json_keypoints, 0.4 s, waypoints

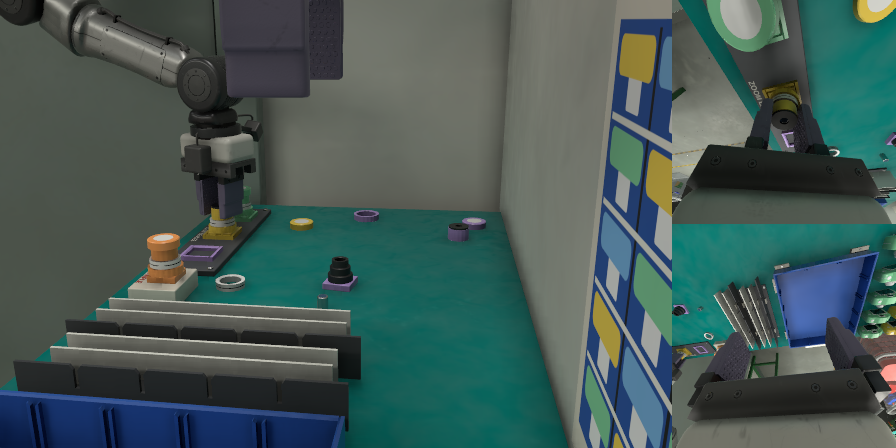R 385 -229 280, 0 0 -100, 0 -100 0, 94. L 156 300 51, 0 0 -100, 90 -43 0, 28. Base. Camera 467 -595 302, -15 95 -29, 99 16 -1
{"right": {"points": [384.9, -228.8, 400.3, 385.0, -171.8, 280.3, 385.0, -285.8, 280.3]}, "left": {"points": [155.6, 300.0, 171.2, 177.8, 289.4, 51.3, 134.1, 310.2, 51.1]}, "base": [0.0, 0.0, 0.000]}

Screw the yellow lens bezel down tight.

{"right": {"points": [384.6, -228.5, 400.7, 384.7, -171.5, 280.6, 384.7, -285.5, 280.7]}, "left": {"points": [157.1, 301.2, 170.6, 179.0, 279.5, 50.7, 135.1, 322.4, 50.6]}, "base": [-0.2, 0.0, 0.001]}
